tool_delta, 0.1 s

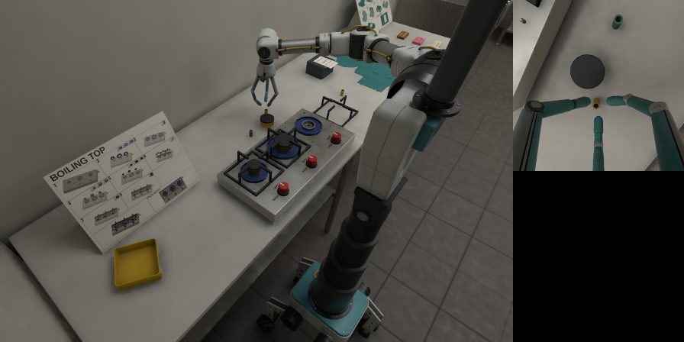R 48 863 1227, 0 100 -1, -76 0 65, 30, tips 0 -21 199, 19 11 199, -19 11 199. Base. Camera 946, 1 73 68, 100 -1 0

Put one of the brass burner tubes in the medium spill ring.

R478507522500499500499t500500500i500500500m500500500 B500500500
